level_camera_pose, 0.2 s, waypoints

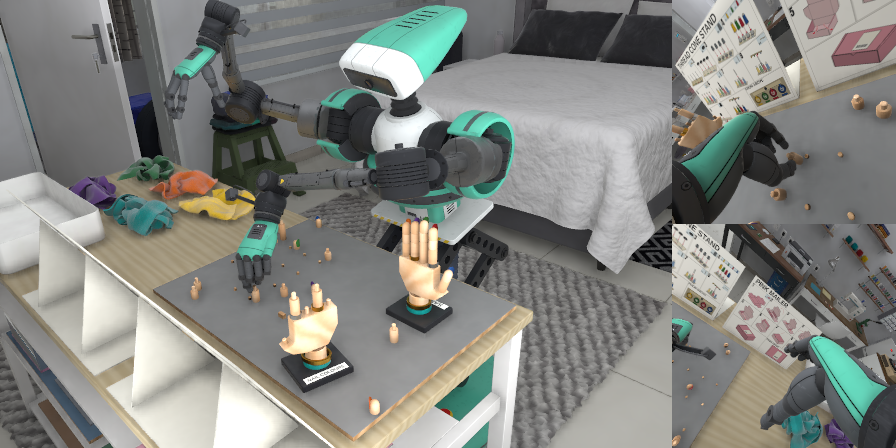R -335 320 1309, -1 100 1, -72 0 -69, 96, tips 15 -12 123, 21 106 124, 4 106 125, -13 107 122, -28 104 102. L -218 654 1070, -2 100 -6, 35 6 93, 10, tips 15 -29 124, 16 -64 125, 6 -44 74, -10 -40 66, -21 -39 60. Base. Camera 1512, -3 44 90, 100 6 0
R416580577499600501428500431096t500500500i500500500m500500500r500500500l500500500 L445663518498600494535506593010t500500500i500500500m500500500r500500500l500500500 B500500500

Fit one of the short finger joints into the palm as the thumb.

L445665518498600494536506593005t500498500i500504500m499500500r499500500
